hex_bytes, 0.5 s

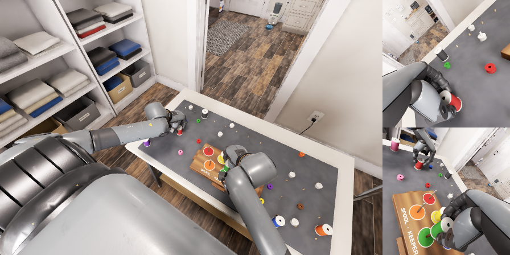R 146 588 268, 0 100 -1, -6 1 100, 24, tips 16 26 124, 25 66 125, 6 66 124, -14 43 56. L -61 670 505, 1 100 0, -65 1 -76, 25, tips 17 -26 123, 25 -66 124, 6 -67 124, -13 -40 64. Camera 724, 0 80 61, 100 0 0

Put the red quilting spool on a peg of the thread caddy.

80281C875800800800E728008008008008008008008008008008008007FF800800800800800E4D8008008007F380E7FD80080F7FB7FF7FF7C9
